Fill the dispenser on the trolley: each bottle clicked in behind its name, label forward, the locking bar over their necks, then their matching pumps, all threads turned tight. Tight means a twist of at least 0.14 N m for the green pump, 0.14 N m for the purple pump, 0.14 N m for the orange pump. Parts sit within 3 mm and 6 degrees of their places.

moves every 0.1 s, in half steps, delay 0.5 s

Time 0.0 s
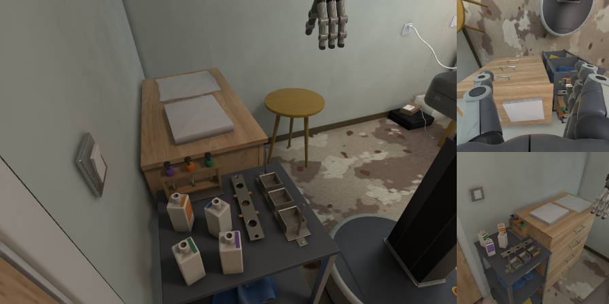C538 R574553475500600500513500401152t500408676i530590678m500590678r470590678e650451421

hold
B505500500
B517500500
B532500500
B545500500
B552500500
B552500500
B547500500
B537500499
B523500499
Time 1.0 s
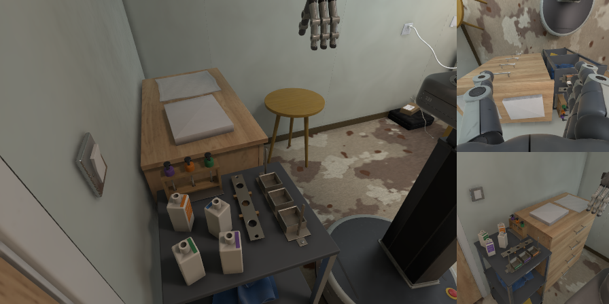C538 R565553474500600500513500401152t500408676i530590678m500590678r470590678e643450420

hold
hold
hold
hold
hold
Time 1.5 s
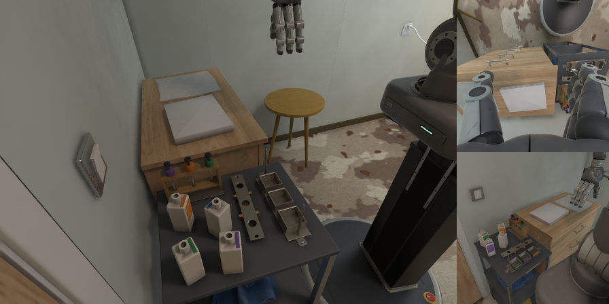C538 R539554470500600500513500401152t500408676i530590678m500590678r470590678e617451416

hold
hold
hold
hold
E504506
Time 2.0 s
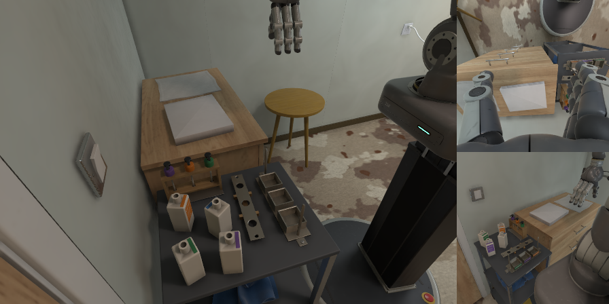C538 R539553470500600500513500401152t500408676i530590678m500590678r470590678e615451416

E520526
E541553
E557574
E557574
E540552
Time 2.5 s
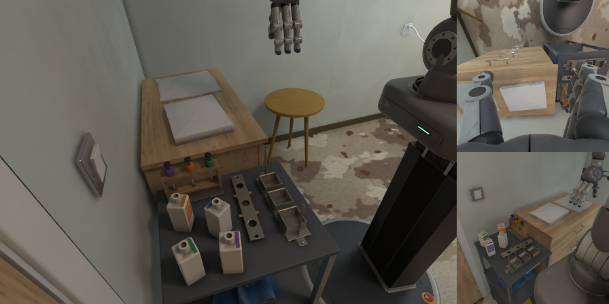C538 R539553470500600500513500401152t500408676i530590678m500590678r470590678e615451416

hold
hold
hold
hold
hold
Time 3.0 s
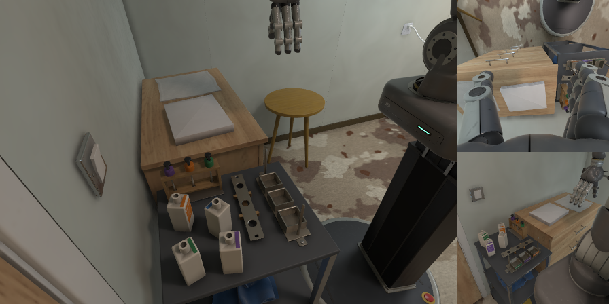C538 R539553470500600500513500401152t500408676i530590678m500590678r470590678e615451416

hold
R492504490500506500500t500503500i500497500m500497500r500497500
R481512474500512500500t500511500i500489500m500489500r500489500
R465522453500520500500t500511500i500489500m500489500r500489500
R450532433500530500500t500510499i500489499m500489499r500489499
R440538419500538500500t500508499i500490499m500490499r500490499
R436540411498540500500t500507500i500489500m500489500r500489500
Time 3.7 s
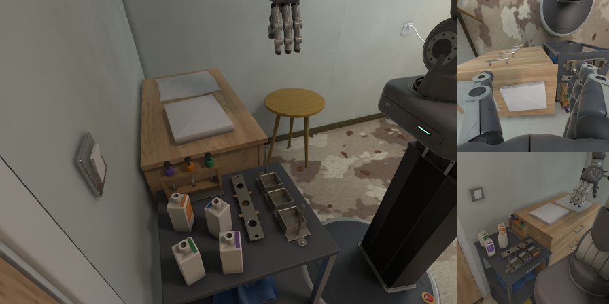C538 R539553470500600500513500401152t500408676i530590678m500590678r470590678e615451416

R434542410498540502500t500506500i500488500m500488500r500488500
R432542410500542502500t500507500i500488500m500488500r500488500
R434542410500542502500t500508500i500488500m500488500r500488500
R434542410498542502500t500508499i500488500m500488500r500488500
R432542412498542502500t500509499i500488500m500488500r500488500
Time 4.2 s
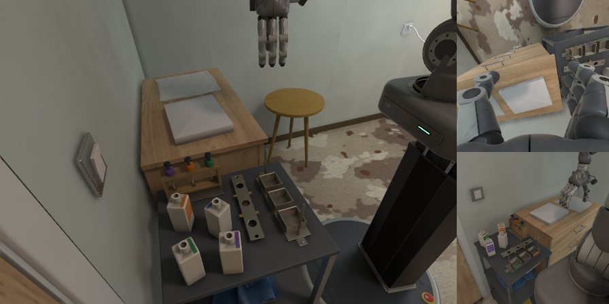C538 R529560456500600500489500401130t500421676i530574678m500574678r470574678e610452417

R432542412498542502500t500509500i500488500m500488500r500488500
R432542410500542502500t500510500i500489500m500489500r500489500
R434542410500542502500t500511500i500495500m500495500r500495500
R434540410500540504500t500511500i500496500m500496500r500496500e432534486
R432540412500540504500t500511500e432538480
